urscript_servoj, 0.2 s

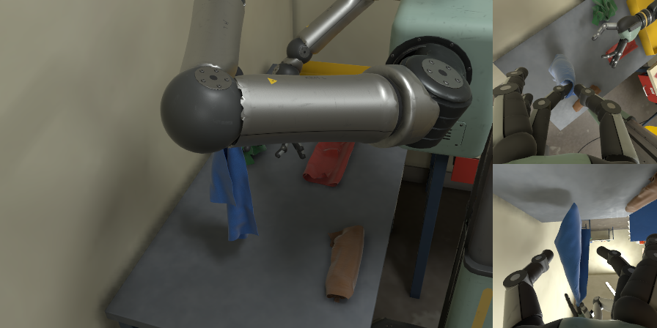R joints 67 61 -104 104 -18 29 -46, 457 -103 191, 1 89 -46, -100 1 -1, 69, tips 0 -44 145, 23 102 129, 0 43 147, -23 102 129. L joints 114 49 -94 127 -69 17 -133, 453 105 422, 13 -35 -93, -62 -76 20, 0, tips 0 7 145, 23 -78 145, 0 -7 148, -23 -78 145. Torso joints 871. Base. Camera 60 932 998, 32 -73 -61, -94 -35 -7
servoj([1.1661, 1.0569, -1.8067, 1.8163, -0.3126, 0.5104, -0.8069]) # right
rq_move(115) # right
set_thumb([0.000, -0.044, 0.145]) # right
set_index([0.023, 0.102, 0.129]) # right
set_middle([0.000, 0.043, 0.147]) # right
set_ring([-0.023, 0.102, 0.129]) # right
servoj([1.9886, 0.8588, -1.6386, 2.2252, -1.2103, 0.2889, -2.3196]) # left
rq_move(255) # left
set_thumb([0.000, 0.007, 0.145]) # left
set_index([0.023, -0.078, 0.145]) # left
set_middle([0.000, -0.007, 0.148]) # left
set_ring([-0.023, -0.078, 0.145]) # left
set_torso([0.871])
set_base([0.000, 0.000, 0.0000])

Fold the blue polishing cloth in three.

rq_move(114) # right
set_thumb([0.000, -0.045, 0.145]) # right
set_ring([-0.023, 0.103, 0.129]) # right
servoj([2.0247, 0.8161, -1.6396, 2.2755, -1.2511, 0.2145, -2.3176]) # left
set_thumb([0.000, -0.013, 0.134]) # left
set_middle([0.000, 0.026, 0.129]) # left
set_base([0.000, 0.000, 0.0003])
